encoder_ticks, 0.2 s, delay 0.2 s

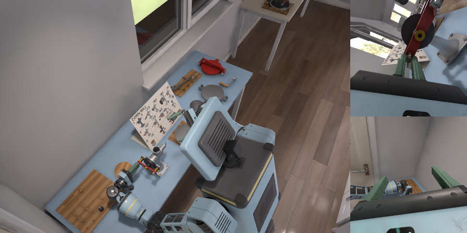R joints 98 16 -29 131 -120 75 10, 391 21 553, 46 89 -7, 82 -39 41, 110. L joints 62 18 -9 61 -70 92 -161, 584 165 170, 0 -100 -1, -18 1 -98, 16. Torso joints 442. Base. Camera -11 580 1561, 35 -49 -80, -82 -57 -1
3158,2227,1720,3538,678,2902,2162,110,2754,2258,1949,2738,1251,3093,218,16,442,0,0,2048

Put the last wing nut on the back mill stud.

3158,2227,1721,3538,678,2902,2162,110,2752,2258,1949,2743,1250,3090,219,40,442,0,0,2048
